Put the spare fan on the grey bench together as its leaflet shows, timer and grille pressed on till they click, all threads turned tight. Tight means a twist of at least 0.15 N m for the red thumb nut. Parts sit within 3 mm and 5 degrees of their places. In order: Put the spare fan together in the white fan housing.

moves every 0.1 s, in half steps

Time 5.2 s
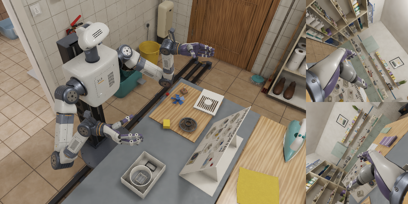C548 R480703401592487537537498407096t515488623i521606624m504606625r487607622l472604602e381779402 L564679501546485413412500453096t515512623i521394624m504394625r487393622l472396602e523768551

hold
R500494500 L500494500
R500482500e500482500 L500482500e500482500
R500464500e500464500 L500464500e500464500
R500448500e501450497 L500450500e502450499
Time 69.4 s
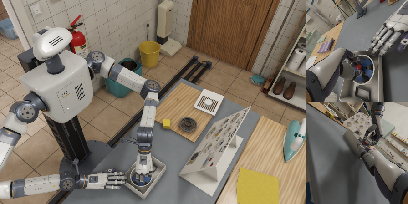C548 R445791375542590506589457514030t555604574i527643597m504654601r482645598l461622587e328735344 L485772379501600501515499599015t516469624i524439625m506439626r490459559l479460553e496731484

Ri492495504 L504502498499596503500
Rm500494507r508497502 L504502498501600502500r500499498l500499498e480482436
Ri492496504m500494506 L504502498501604502500
L503500496500606500500
Rm500494507r508498502 L503502496501596502500
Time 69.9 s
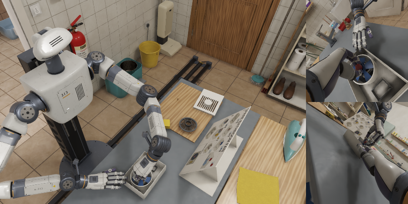C548 R445791375542590506589457515029t555604574i527644597m504654601r482645597l461622587e328735344 L486772379501600499585500552015t516469624i524439625m506439625r490458556l478459551e490727467

Rm500493507r508498502 L501502497501558502500
hold
L503502501502504499500t498489497r499499500
Rm499493507r508498503l499502497 Lt498492498i499504499m500505498
Rm500492508
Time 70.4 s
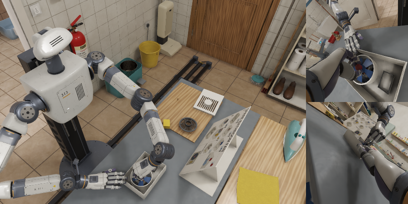C548 R445791375542590506589457514029t555604574i527644597m504653602r482645597l461622587e328735344 L486772379500600499596500529016t515470624i524440625m506439625r490457556l478459551e484723458

Rr508497503
Rr508497503
hold
Rr508497504 L503502496
Rm499493508r508497503
L504502498
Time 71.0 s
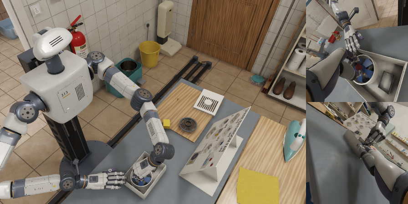C548 R445791375542590506589457514029t555604574i527643597m504653603r483645598l460622587e328735344 L486772379500600500596500529016t515470625i524439625m506439625r489457556l478459551e484723458

Ri493496503m499493507 L504504498
Ri493496503m499494507
Rr508498503 Lt498492498m500504499
Ri493495504m499495506 L502502499500496500500t499496499i500502499m500502499
Ri493496504 L502502499501492502500t500501500i500499500m500499500
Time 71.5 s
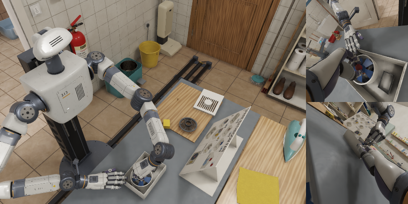C548 R445791375542590506589457514030t555604574i526643596m504654601r483645598l460622587e328735344 L486772379500600500595500530017t515471625i524439625m506438626r489457556l478459551e485723458

Ri493497504m500494507r507496504 L502502499501486502500t500503500i500497500m500497500
Ri493497503r507495505 L502502499501476502500t500504500i500495500m500496500
Ri493496504m500493508r507495504 L502502499500450500500t500506500i500491500m500493500r500502502l500501501e536516560
Rr507497502 L504502498500418500500t500503500i500494500r501503504l501502505
Ri493495505r507499501 L503502501500400500500m500497500r500502506l500501504
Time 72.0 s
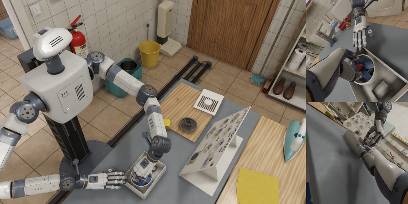C548 R445791375542590506589457515030t555604574i526643597m504655601r483644598l460622587e328735344 L486772379501600501574499568030t515476625i524431625m506431626r490460559l478460553e491727469

L501500502498398501500l501502504
R500516500i494496505 L500502500498402501500r500500502l501501504
L501502497498406501500r500500502l501501504
Ri494496504m499492507r507499500 L501502497498406501500r500500502l500499503e508506528
Ri494497503 L501500497498406501500r500500502l500500501
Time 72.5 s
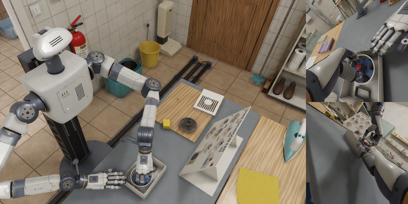C548 R445791375542590506589457514029t555604574i526643597m504653602r483644598l460622586e328735344 L486772379500600500498500600030t515476625i524431625m506431626r490460564l478461559e497729484

L501502497498404501500r500500502l500500501
L501502497500398500500r500500502
Rm499495505 L501502497500392500500
Rm499496505 L501502497500388500500e464512431
R500516500l500501499 L502504499501388502500
